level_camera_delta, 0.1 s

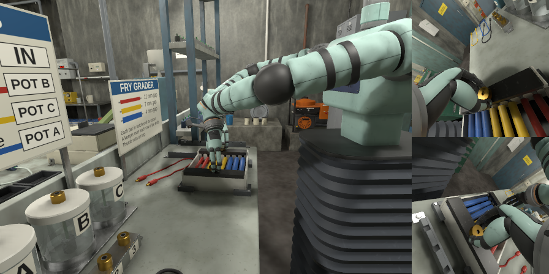R 59 271 853, 1 100 1, 14 1 -99, 23, tips 13 21 104, 19 56 105, 3 58 105. L 15 273 650, 1 100 0, -15 0 99, 22, tips 13 -20 104, 18 -56 105, 3 -53 105. Base. Camera 1229, -1 26 97, 100 4 0

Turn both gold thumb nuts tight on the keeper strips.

R498500500499543501486t500504499i499494499m500497499 L498500501501541501485t500496499i500506498m500503499 B500500500
